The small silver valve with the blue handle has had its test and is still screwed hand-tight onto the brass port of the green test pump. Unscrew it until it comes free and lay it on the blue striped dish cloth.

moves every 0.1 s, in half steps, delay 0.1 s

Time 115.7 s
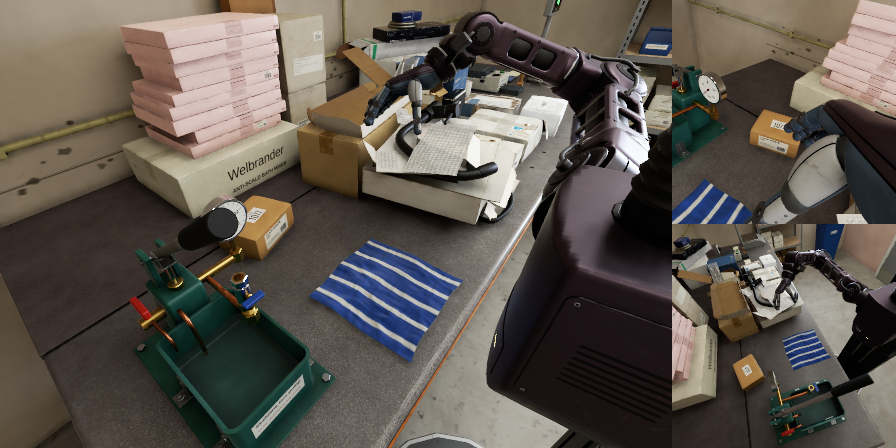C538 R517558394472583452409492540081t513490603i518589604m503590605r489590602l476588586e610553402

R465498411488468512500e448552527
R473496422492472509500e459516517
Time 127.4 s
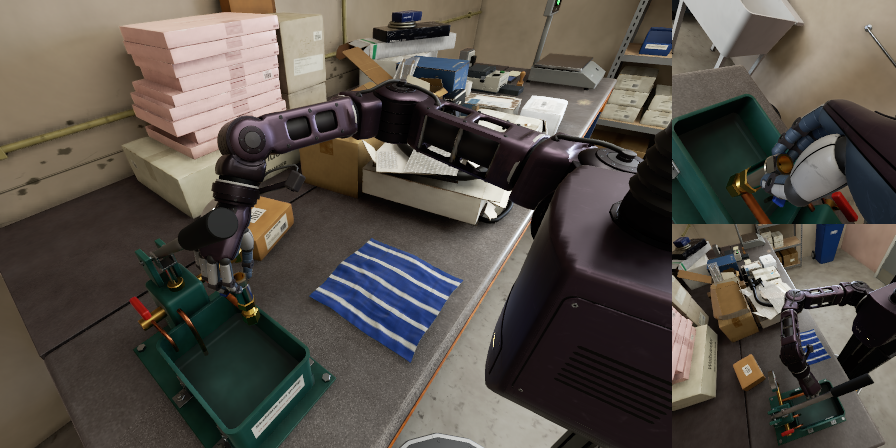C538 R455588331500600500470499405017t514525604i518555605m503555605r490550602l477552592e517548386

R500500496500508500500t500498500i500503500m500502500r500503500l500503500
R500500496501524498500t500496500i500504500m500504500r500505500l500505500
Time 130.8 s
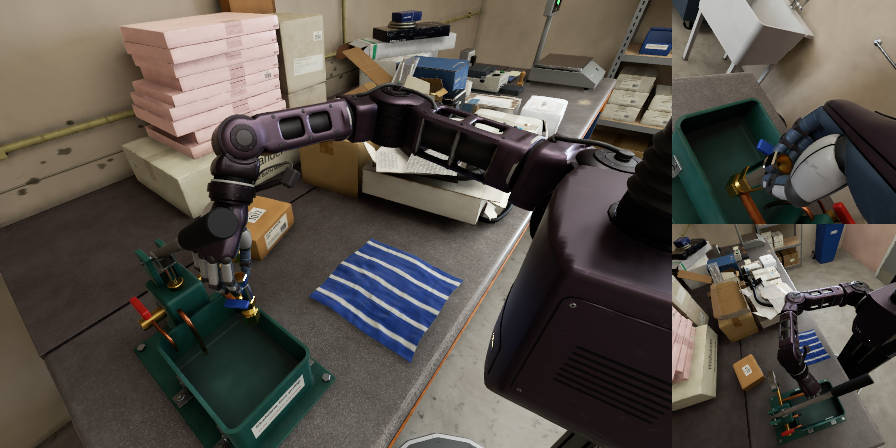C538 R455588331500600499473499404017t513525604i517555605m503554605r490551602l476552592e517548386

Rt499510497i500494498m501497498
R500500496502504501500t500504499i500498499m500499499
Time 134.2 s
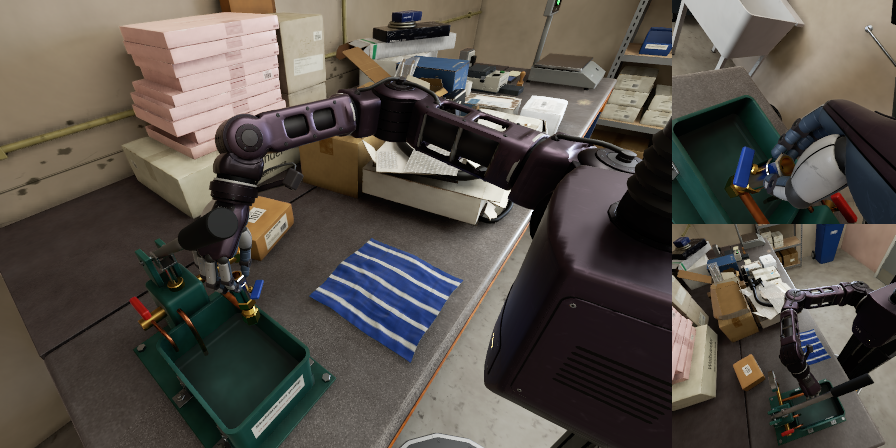C538 R455587331500600499471499404016t512525604i518553605m504555605r490549603l477551592e517547386

hold
hold
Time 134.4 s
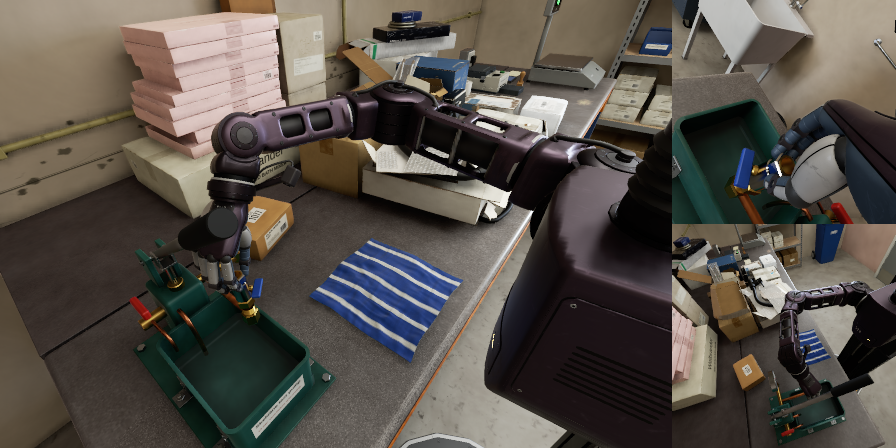C538 R455587331500600499473499404016t512525604i518553605m504555605r490549603l477551592e517547386

R499498497t502511497m500495498
R499496497
R500486496
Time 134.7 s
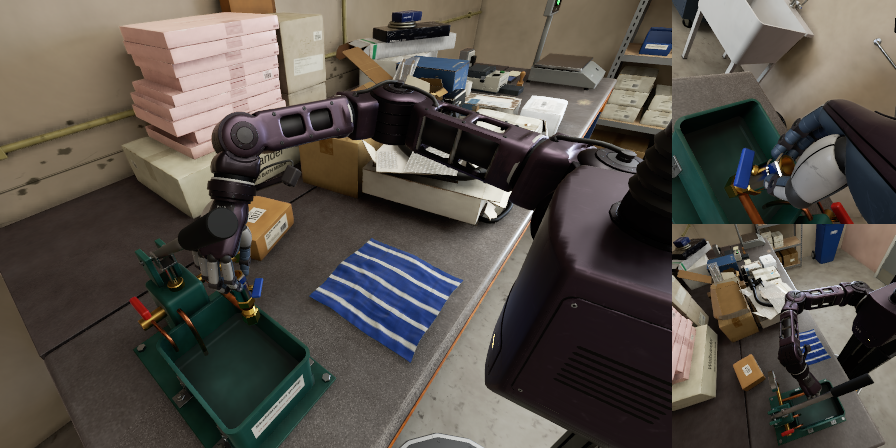C538 R455587331500600499473499404016t512525604i518553605m503555605r490549603l477551592e517547386

R504476498501500498500
R515476507500500493500
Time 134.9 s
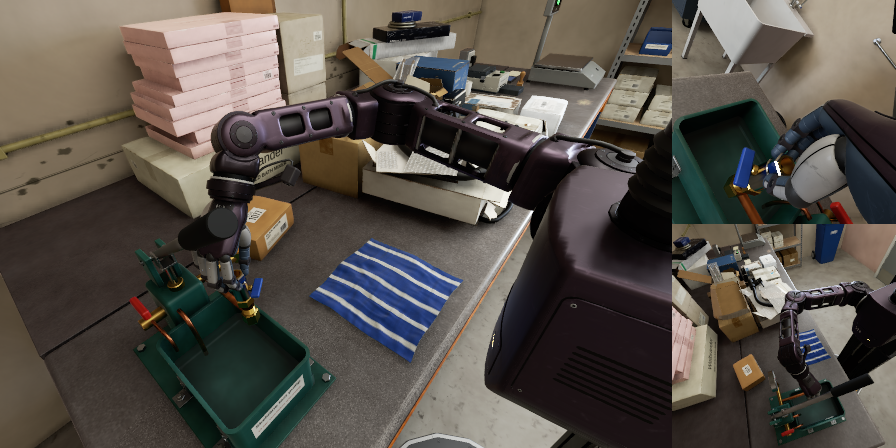C538 R455585331500600499473499404016t512525604i518553605m503555605r490549603l477551592e517546385

R527486517497500486500
R547502531495500478500e525500525
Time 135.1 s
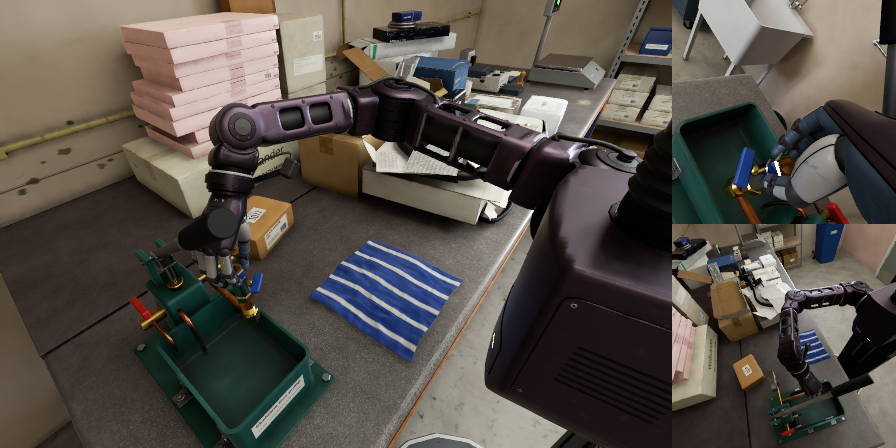C538 R457583332503600499473500404016t512525604i518553605m503555605r490549603l477551592e518546386

R563516539493500472500e536502534
R577528550493500465500e544500539
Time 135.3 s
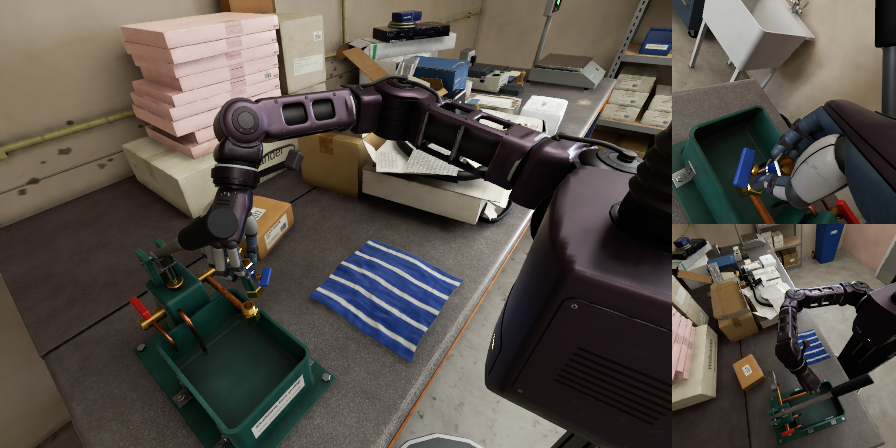C538 R462584335511599497473500404016t512525604i518553605m503555605r490549603l477551592e521546389

R585538552493500465500e545514542
R589546554493500465500e548512541
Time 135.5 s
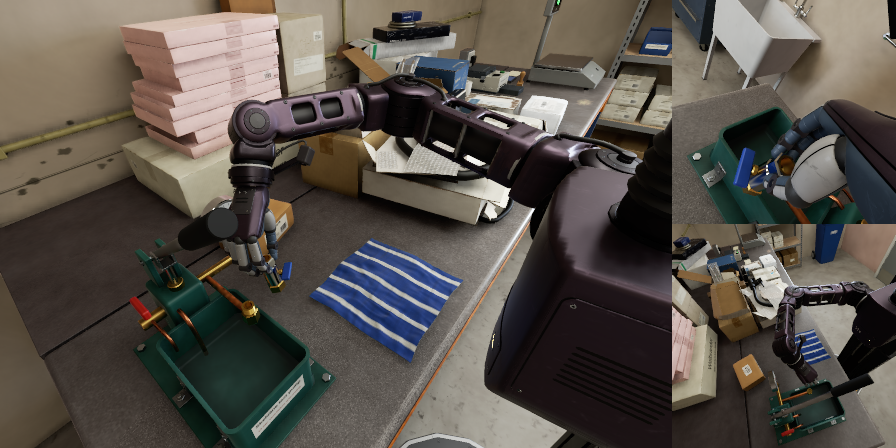C538 R470587340522597494472501404016t512525604i518553605m503555605r490549603l477551592e526547393

R590550553493498465500e550514538
R588554552494498468500e547520534
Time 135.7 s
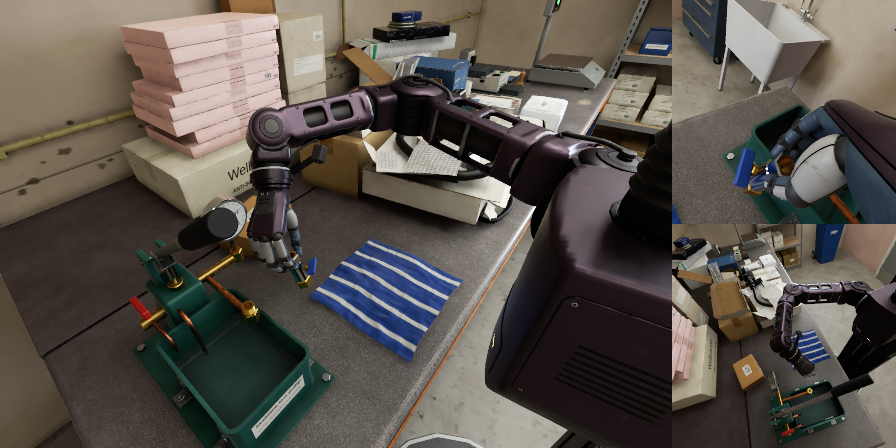C538 R479592346532594492473501404016t512525604i518553605m503555605r490549603l477551592e531548397

R586556548494500471500e547518531
R584562547495502474500e552514530
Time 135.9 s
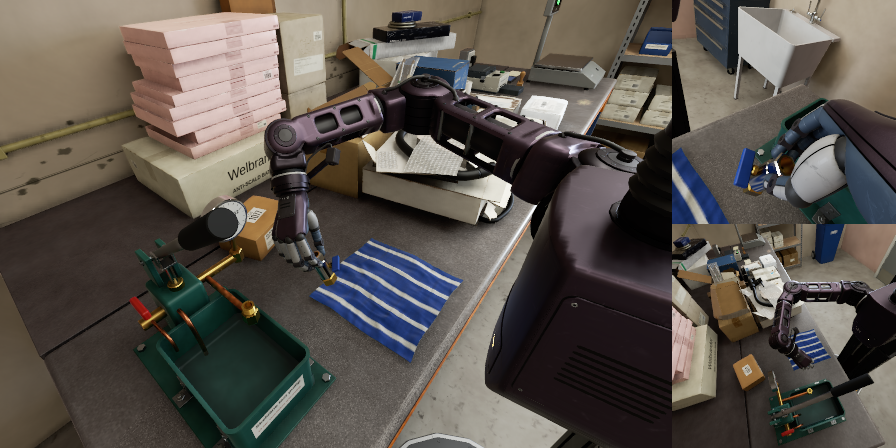C538 R490598352544589490473502404016t512525604i518553605m503555605r490549603l477551592e536550401

R583564544496502476500e553522528
R583570541496504479500e554532526
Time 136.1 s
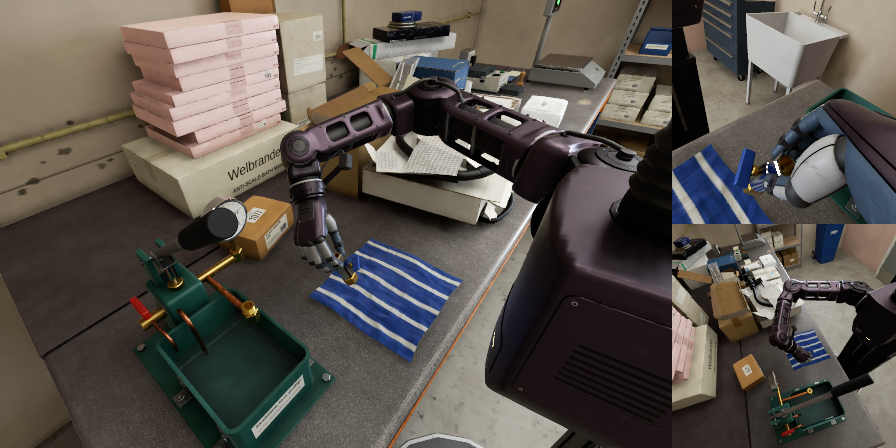C538 R496603356550586488473502404016t512525604i518553605m503555605r490549603l477551592e541552403

R576572537498506485500
R564574530496510491500
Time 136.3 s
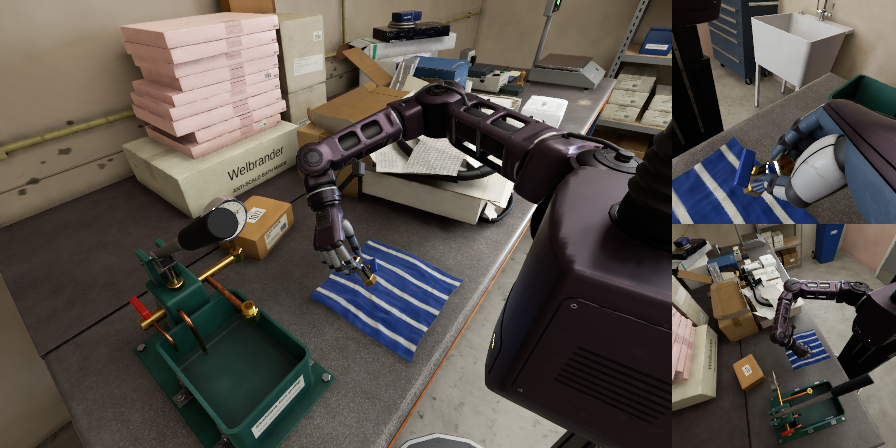C538 R506612361556582486471503404016t512525604i518553605m503555605r490549603l477551592e546555406

R549566520495512497500
R534556514496514500500
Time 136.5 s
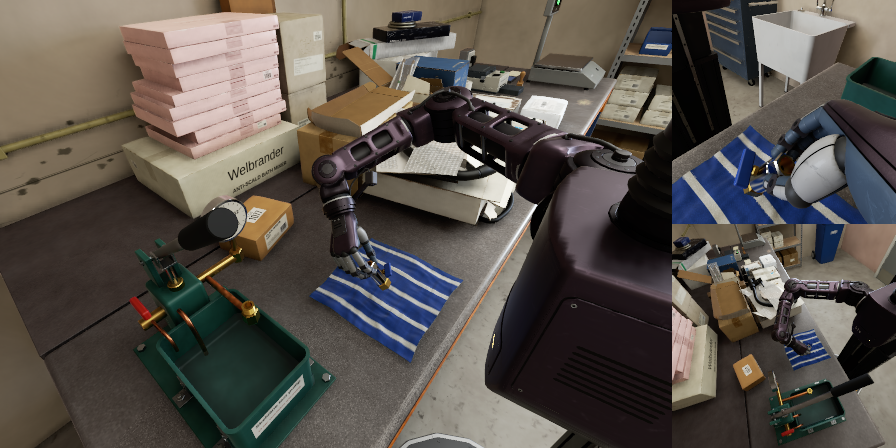C538 R510617363556581483468502405016t512525604i518553605m503555605r490549603l477551592e551559407

R521544508496512502500
R507532504499508502500
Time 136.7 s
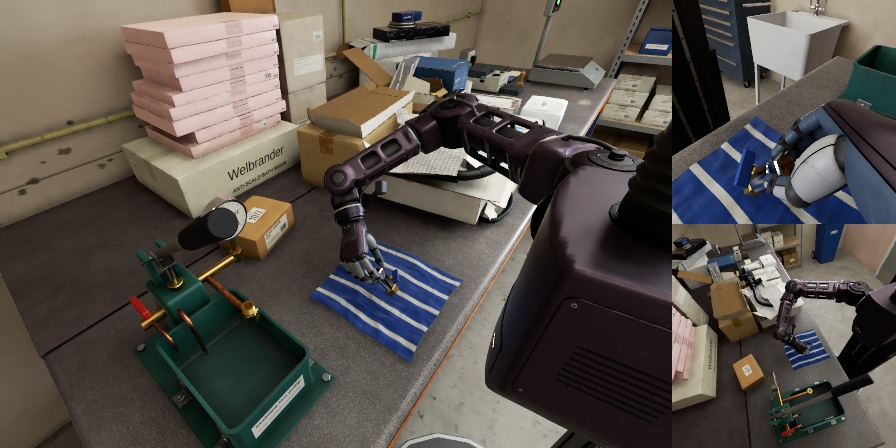C538 R513622364555580479464500407016t512525604i518553605m503555605r490549603l477551592e554562408

R493522503
R481518505t502512497i500493498m500496499
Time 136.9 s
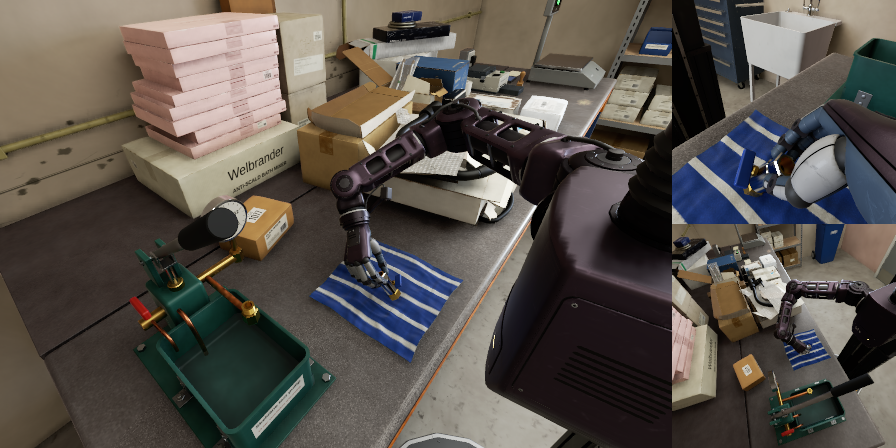C538 R514625365554581477461500408016t512525604i518553605m503555605r490549603l477551592e554564408

R471518508e475508492
R473522509e469508490
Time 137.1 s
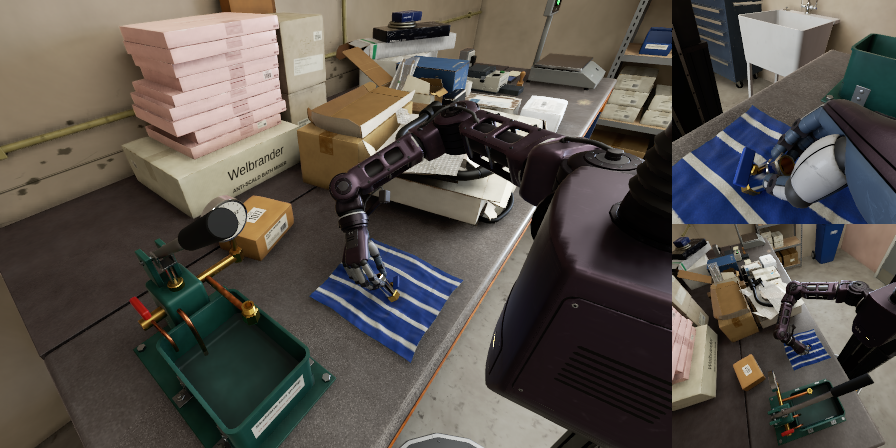C538 R511627365554581477461500408016t513526604i518553605m503555605r490549603l477551592e552565407

R476526509
R481524505
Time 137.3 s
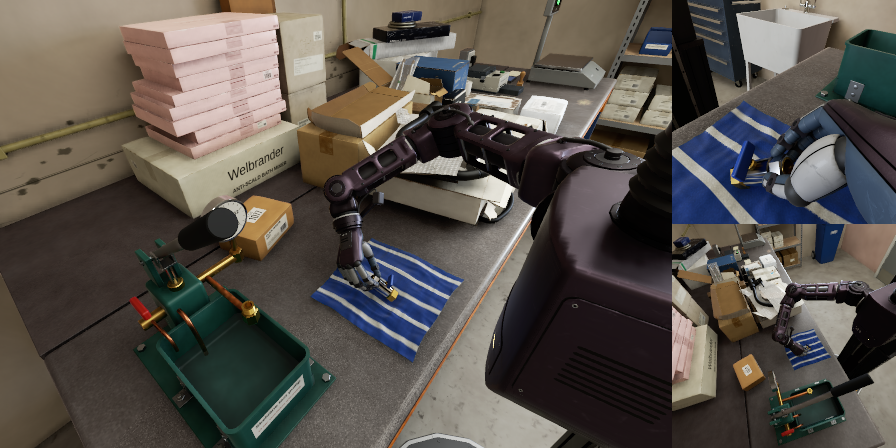C538 R509629366555581477462500408015t514526604i518553605m503556605r490549603l477551592e549566406

R486522503
R490518501
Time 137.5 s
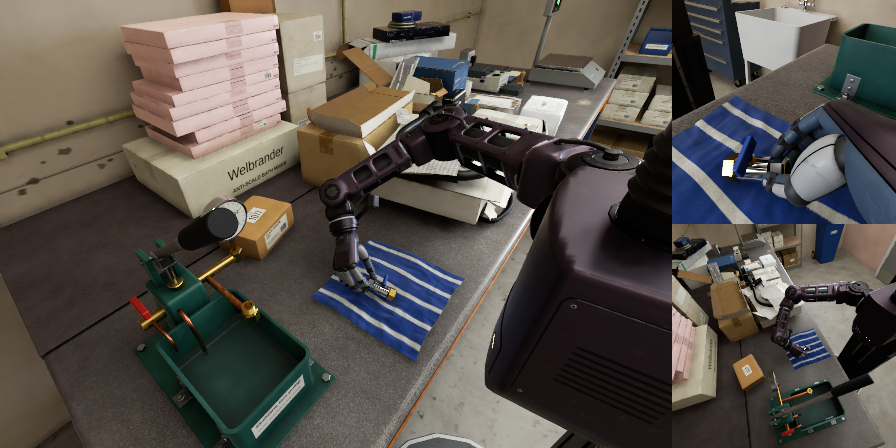C538 R506632367555581477461500408015t514526604i518552605m503556606r490549603l477551592e547567405

R493516500
R496510500
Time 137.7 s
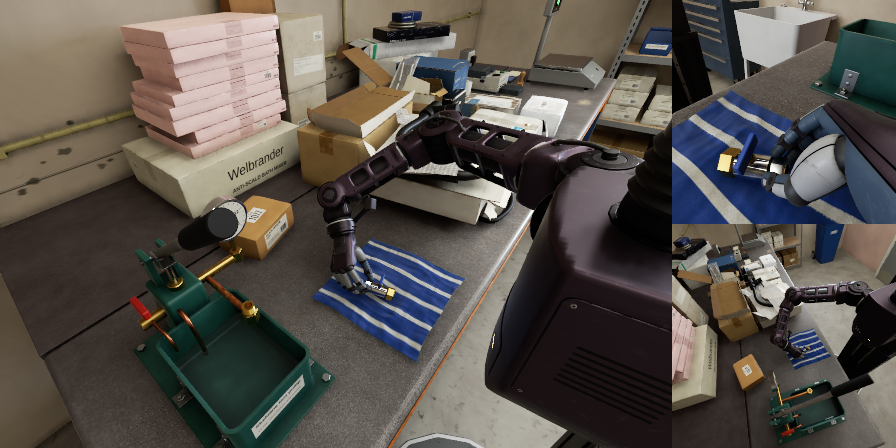C538 R506633368555581477461500408015t514526604i518552605m503556606r490549603l477551592e546568405

R498506499
Rt499511496i499495498m501493497
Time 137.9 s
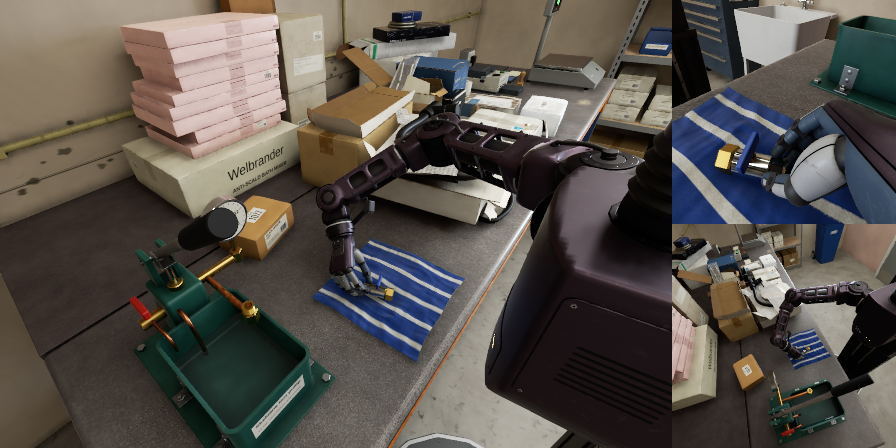C538 R505634368555581477462500408015t514526604i518552605m503556606r490549603l477551592e546569405

hold
hold
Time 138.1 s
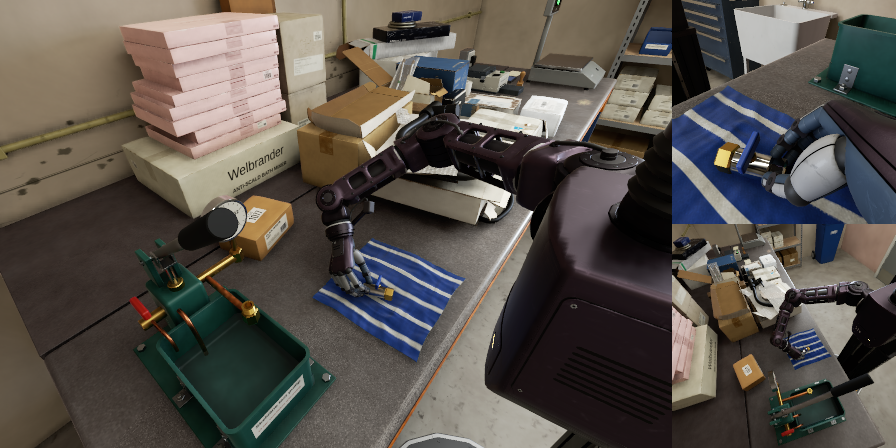C538 R505635368555581477462500408015t514526604i518552604m503556606r490549603l477551592e546569405

hold
R499498497t499508498i500497499m500495498
R498494499t500502500i500499500m500499500
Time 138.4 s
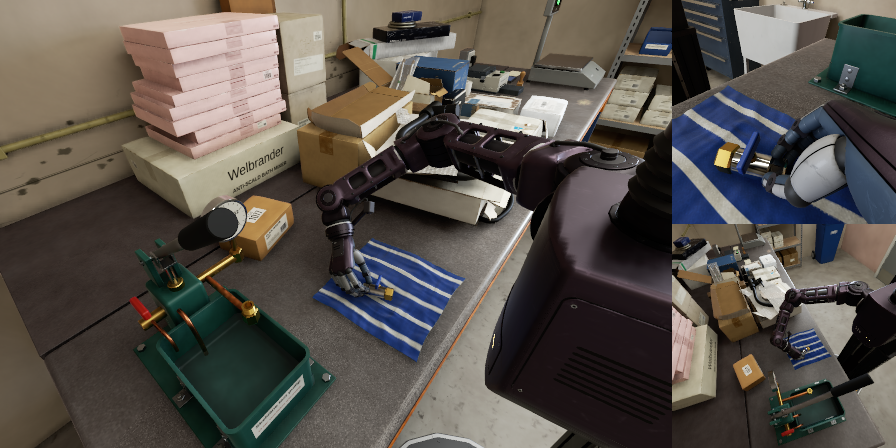C538 R505635368555581477462500408015t514526604i518552604m503556606r490549603l477551592e546569405

R498490499t500499500i500501500m500501500r500501500l500501500
R497486501t500497500i500504500m500504500r500504500l500504500
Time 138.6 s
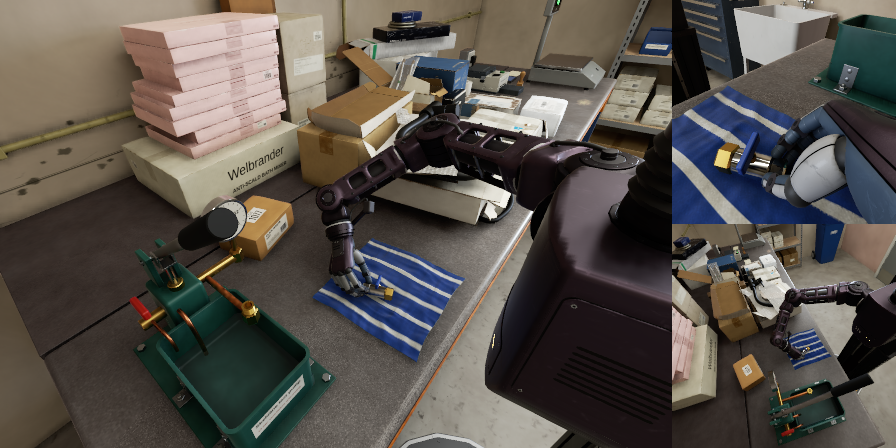C538 R505634368555581477462500408017t514525604i518552604m503557606r490549603l477551592e546569405

R493474500t500495499i500506500m500505499r500507500l500507500
R490462501t500484500i500516501m500514499r500521500l500517500
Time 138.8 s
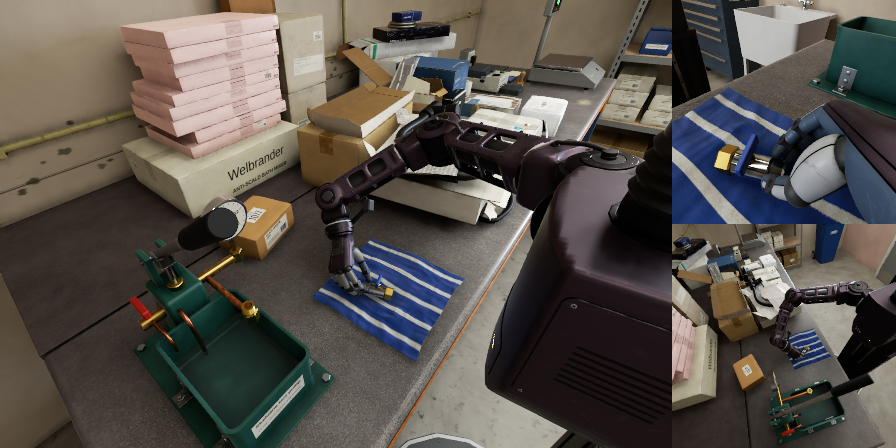C538 R505633368555581477462500408020t514524604i518554604m503559606r490551603l477553592e546568405

R486444503t499486501i500515501m500511500
R483432504t499489501r500513499l501512500e496464502
